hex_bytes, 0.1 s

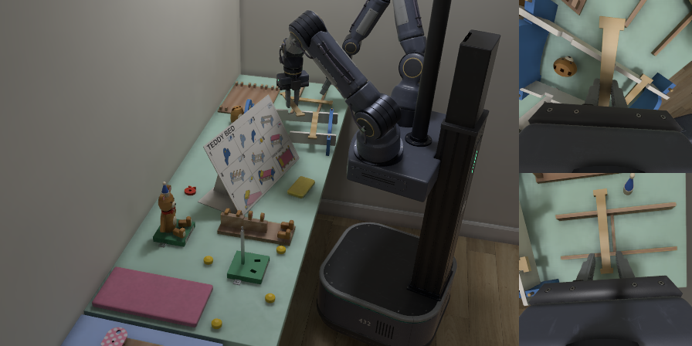R 262 1113 2213, -41 90 11, 26 0 97, 38. L 123 1079 2024, 1 100 -1, 96 0 29, 20. Base. Camera 1191, 0 57 82, 100 0 0

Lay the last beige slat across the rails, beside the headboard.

800800800800800800A8A7607C685E7FF81396DFFF800800800
